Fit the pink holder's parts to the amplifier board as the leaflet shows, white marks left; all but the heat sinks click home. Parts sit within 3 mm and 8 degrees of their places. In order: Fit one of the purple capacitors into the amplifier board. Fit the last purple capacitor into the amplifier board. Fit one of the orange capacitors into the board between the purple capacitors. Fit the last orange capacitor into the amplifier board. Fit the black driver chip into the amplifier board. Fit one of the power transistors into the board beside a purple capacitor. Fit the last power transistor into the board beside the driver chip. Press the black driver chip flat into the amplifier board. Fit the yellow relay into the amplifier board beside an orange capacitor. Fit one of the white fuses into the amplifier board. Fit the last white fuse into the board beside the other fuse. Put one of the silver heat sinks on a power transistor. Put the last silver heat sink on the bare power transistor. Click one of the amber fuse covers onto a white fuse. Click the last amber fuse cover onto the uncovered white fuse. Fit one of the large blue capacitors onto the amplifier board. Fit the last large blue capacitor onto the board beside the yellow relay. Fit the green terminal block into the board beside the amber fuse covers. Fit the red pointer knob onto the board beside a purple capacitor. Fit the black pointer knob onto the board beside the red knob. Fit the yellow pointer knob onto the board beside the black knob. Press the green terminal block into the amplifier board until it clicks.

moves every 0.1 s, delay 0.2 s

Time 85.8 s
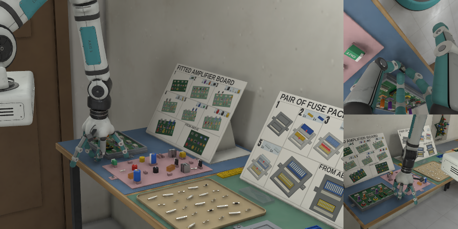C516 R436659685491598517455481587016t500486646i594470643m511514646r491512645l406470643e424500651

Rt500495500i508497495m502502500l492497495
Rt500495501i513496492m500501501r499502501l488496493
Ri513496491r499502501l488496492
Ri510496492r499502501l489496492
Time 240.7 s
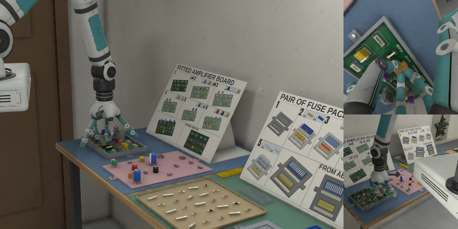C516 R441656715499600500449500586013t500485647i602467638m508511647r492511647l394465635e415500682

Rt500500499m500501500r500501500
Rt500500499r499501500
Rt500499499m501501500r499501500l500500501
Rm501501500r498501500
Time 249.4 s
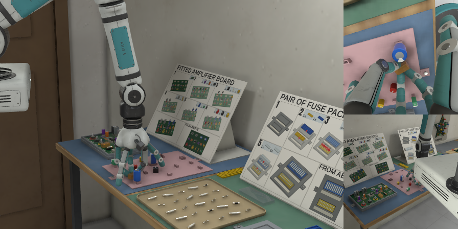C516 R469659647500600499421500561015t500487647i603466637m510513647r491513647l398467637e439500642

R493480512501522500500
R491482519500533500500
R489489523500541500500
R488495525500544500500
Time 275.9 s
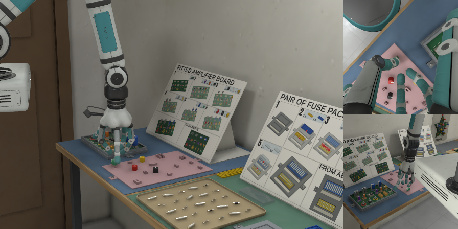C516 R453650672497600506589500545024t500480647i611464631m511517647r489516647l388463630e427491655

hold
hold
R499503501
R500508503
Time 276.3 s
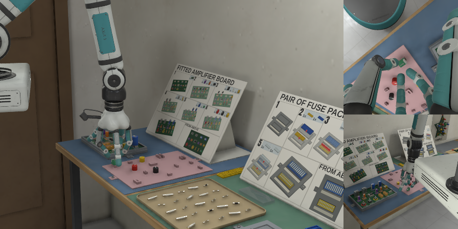C516 R452651669497600506586500551024t500480647i612464630m511517647r489516647l388463630e427491653

R500512503
R500514502
R500511500
R499507499
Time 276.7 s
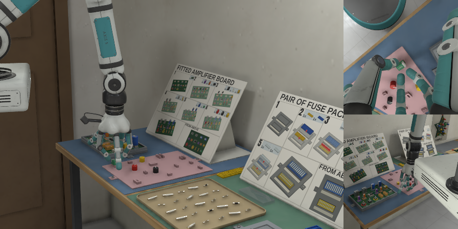C516 R452655670496600506586500551024t500480647i612464630m511517647r489516647l388463630e429493655

hold
hold
hold
R500500499t500504500i501499499m498497500r502496500l499500499
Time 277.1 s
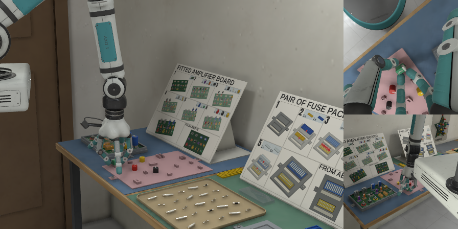C516 R452658670497600506586500551024t500480647i612464630m511517647r489516647l388463630e432497656

Rt500506500m497496500r503495500
Rm497495500
Rt500506500i501500499m497495500r504495500
Rt500506500m497495500r503495500
Rt500501499r502497499
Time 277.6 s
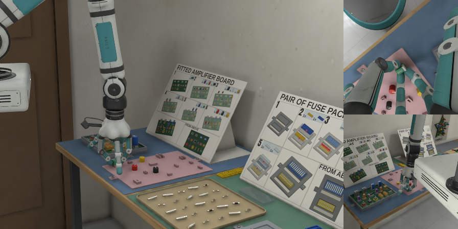C516 R453658670497600506586500551014t500485647i612463630m509513647r491512647l389464631e432497656

R499500499t500509494i499500500m495493495r505493494l499500499
Rt500518488i498501502m491487489r509487489l502501502
Rt500524483i495502504m488483485r512483485l505502504
Rt500523484i494502505m489484487r511484487l507502505
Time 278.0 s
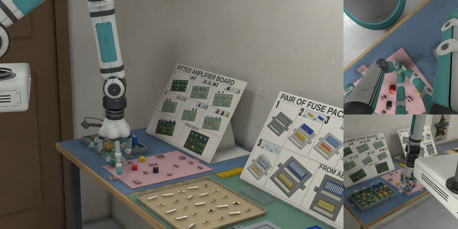C516 R453658670497600506586500551010t500487647i610464632m507510647r493510647l390464632e432497656

Ri494502505r511484488l506502505
Ri494502505l506502504
Ri496501503m490484488r510484488l506502504
hold
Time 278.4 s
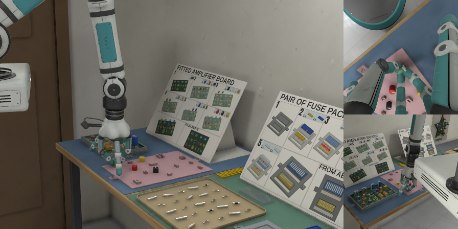C516 R452658670497600506586500551008t500488646i603467637m506510646r494510646l396466637e432497656

Rl506502504
Rl506502504
hold
R499498499
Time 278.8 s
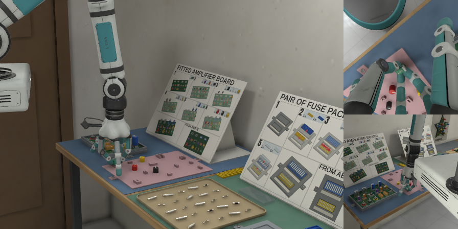C516 R452658670497600506586500551008t500488646i600467640m506510646r494510646l403469642e432497656

R499495499
R499491502
R498485508
R497485520
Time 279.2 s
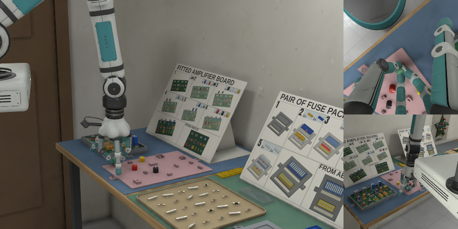C516 R452657671497600506586500551008t500488646i600467640m506510646r494510646l407470644e431496656

R495490537501500501500
R494495548i499500500m492483488r508483488l499500499
R494498552
R495500543
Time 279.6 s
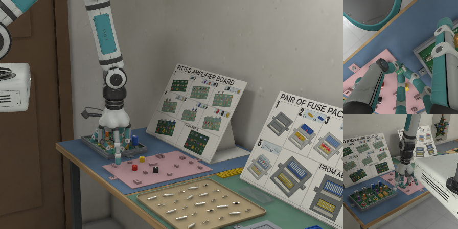C516 R451652683496600506586500551008t500488646i600467640m506510646r494510646l407470644e426493660

R496501527i496502502r508483489l502500501
R498501512i494502503
R499500503
Ri494502503
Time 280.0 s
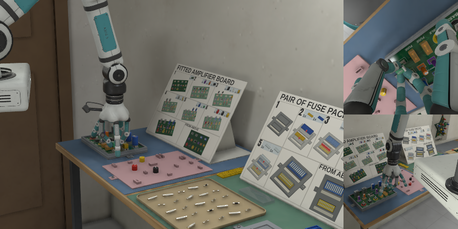C516 R450653699496600506586501551007t500488646i597468641m506510646r494510646l407470644e422495670

hold
hold
R500501499i498501501m493483488r507482488
R500503499500501500500
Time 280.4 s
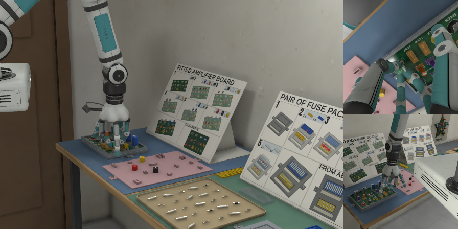C516 R450653699496600507586500551007t500488646i591470644m506510646r494510646l409470645e422496671

R500504498
R500504498500501500500
R499503499
R499503500
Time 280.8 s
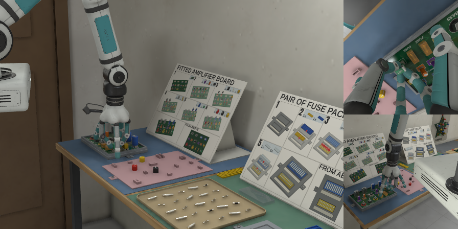C516 R450654699496600506587500550007t500488646i590471645m506510645r494510646l409470645e423497671

R499503499
R499503499
R499503499m494482489r506482489
R499504499
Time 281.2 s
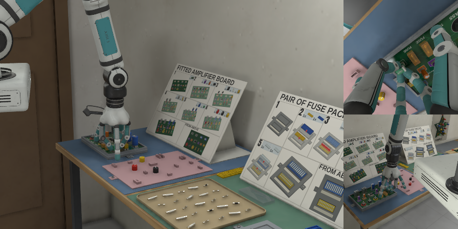C516 R450656699496600506587500549007t500488646i590471645m506510645r494509646l409470645e424498672

R499505499
R498506499
hold
Rm490484488r511484488
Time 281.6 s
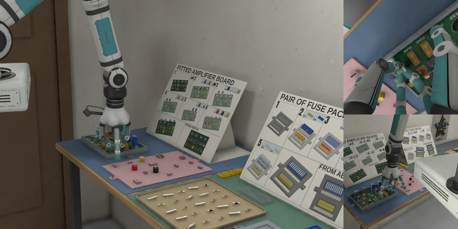C516 R450656699496600507587500549007t500488646i590471645m506509645r494509645l409470645e424499672

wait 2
R499500499t500511493m495492494r506491494
R499501499t500499500m500499500r500499500
Rm501500500r499500500
R498500499r500501500
